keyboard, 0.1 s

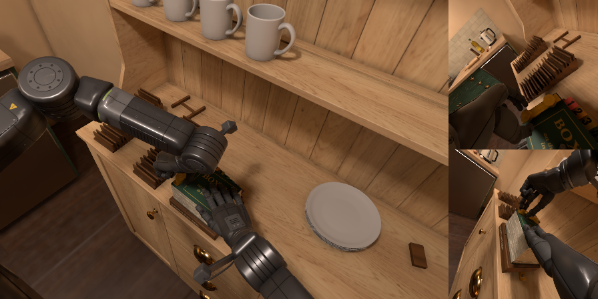R 12 661 310, -9 96 26, -34 -27 90, 29, tips 56 104 74, 27 143 97, 4 154 102, -18 145 97, -40 123 85. L -94 598 423, 0 100 0, 77 0 -63, 33, tips 15 -23 124, 24 -71 125, 6 -71 125, -10 -40 66, -21 -39 60. Base. Camera 726, 2 76 65, 100 -3 0

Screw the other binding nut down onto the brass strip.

R> x15 index 0 -1 1 L> x5 thumb 0 -2 0 index 0 3 0 middle 0 3 0
